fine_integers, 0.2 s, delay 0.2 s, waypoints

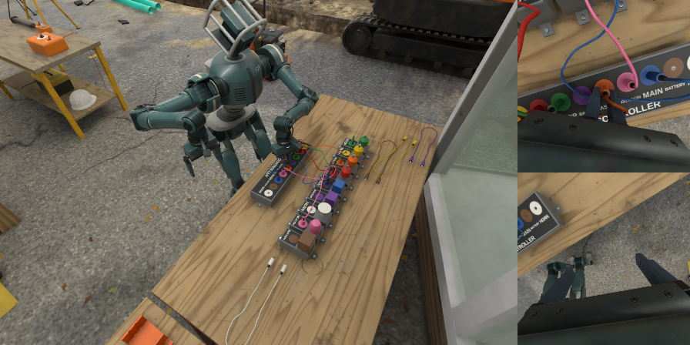R 399 -442 235, 0 0 -100, 0 -100 0, 110. L 493 -100 67, 19 -3 -98, -23 -97 -2, 14. Base. Camera 1105 -741 988, -53 41 -74, 65 76 -4
39928,-44221,23498,-31414,1,-7,11000,49329,-9964,6722,30996,-3636,2984,1354,0,0,0

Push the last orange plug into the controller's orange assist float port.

39898,-44207,23521,-31412,2,-6,11000,49336,-9964,6721,30978,-3611,3181,2606,-44,-53,6
